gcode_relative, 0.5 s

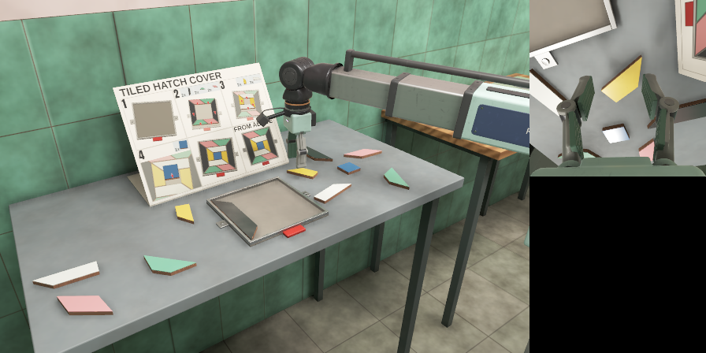R 309 -654 897, 1 0 -100, -28 -96 0, 55. Base. Camera 930 160 1384, -47 -75 -47, -84 55 -3

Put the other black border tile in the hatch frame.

G91 G1 X-94.6 Y-80.8 Z-14.5 A0.2 B-0.5 C-52.4 S55.5
